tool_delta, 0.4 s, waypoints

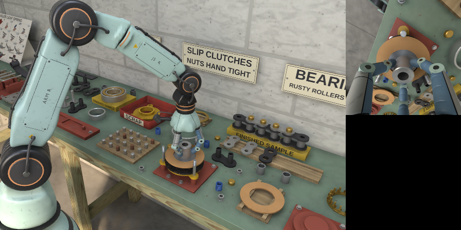R 42 609 844, 1 100 0, 58 0 81, 35, tips 0 -26 146, 22 13 146, -23 13 146. Base. Camera 707, 0 49 87, 100 0 0

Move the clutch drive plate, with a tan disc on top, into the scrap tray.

R506504444500500498484t500531482i463478471m539476470 B500500500
